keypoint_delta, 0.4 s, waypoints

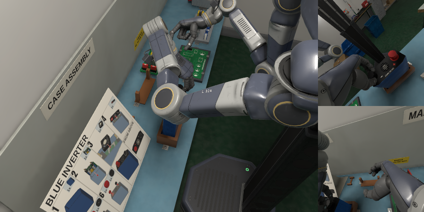R 95 697 862, -40 64 -65, -85 0 52, 50, tips 15 14 124, 24 79 125, 6 80 125, -10 40 66, -21 39 60. L 89 748 674, -1 100 0, -87 -1 49, 18, tips 15 -31 124, 24 -62 125, 6 -65 125, -10 -43 56, -22 -42 51. Base. Camera 950, 2 79 62, 100 -2 0

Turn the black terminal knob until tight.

R501499501496500501504500497t500500500i500500500r500501498l500500500 L501500502509501514493500482t500504500i499497500m500497500r500500500l500500500 B499500500
